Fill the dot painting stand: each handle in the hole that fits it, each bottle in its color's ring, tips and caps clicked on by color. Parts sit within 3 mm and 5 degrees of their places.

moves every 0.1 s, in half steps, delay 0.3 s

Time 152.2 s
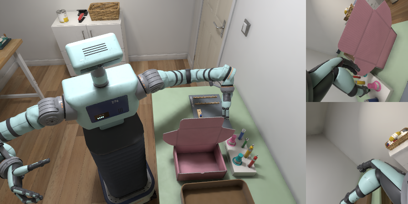C546 R420636308599490511511502401081t513490603i518589604m503590605e317673359 L584696419525597497517499599043t513488605i520433605m505433605e543693490

L489574547500492502500e430560503
L488578527500494502500e439560488
L483574511500494500500e441558480
L470566500500494498500e438554475
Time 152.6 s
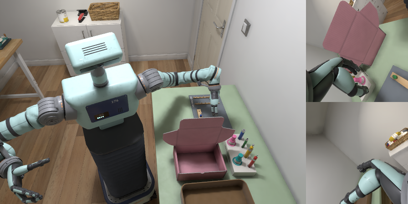C546 R420636308599490511511502401081t513490603i518589604m503590605e317673359 L579710432525597498510500600043t513488605i520433605m505433605e526705494

L460562495e436550473
L472556496500496500500e446542470
L490550499e462532469
L498528502
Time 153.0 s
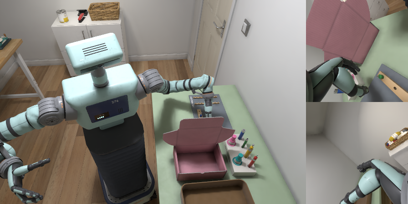C546 R420636308599490511511502401081t513490603i518589604m503590605e317673359 L573725433526597498506500600043t513488605i520433605m505433605e512718489

L500508500
hold
hold
L500512502t500496500i500502500m500503500
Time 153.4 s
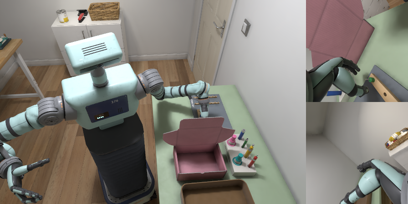C546 R420636308599490511511502401081t513490603i518589604m503590605e317673359 L571733433526597499505500600043t513488605i520433605m505433605e506722484

L500528500t500494500i500505500m500505500
L500534500m500505500
L500532500t500495500i500505500m500505500
L500526500t500496500i500504500m500505500e486516477
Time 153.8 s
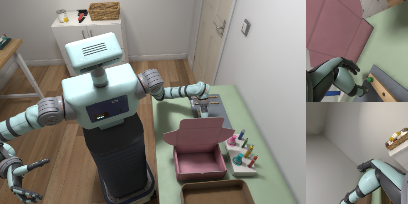C546 R420636308599490511511502401081t513490603i518589604m503590605e317673359 L572735433526597499505500600040t513487605i520434605m505434605e506723484

L500520500t500496500i500504500m500505500
L500512500t500496500i500504500m500505500
L500506502t500496500i500504500m500505500
Lt500495500i500504500m500505500
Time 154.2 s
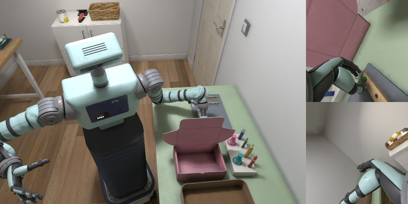C546 R420636308599490511511502401081t513490603i518589604m503590605e317673359 L572742433526597499505500600028t513481605i520440605m505441605e502727479

Lt500495500i500504500m500505500
Lt500495500i500504500m500505500
Lt500495500i500504500m500505500
Lt500495500i500504500m500505500
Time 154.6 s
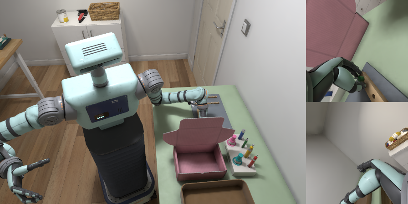C546 R420636308599490511511502401081t513490603i518589604m503590605e317673359 L572744433526597499505500600018t513476605i520445605m505447605e501727477

Li500504500m500501500
L500494500t499500499i500504500
L500486500i500504500
L500478502t500495499i500501500m500504499
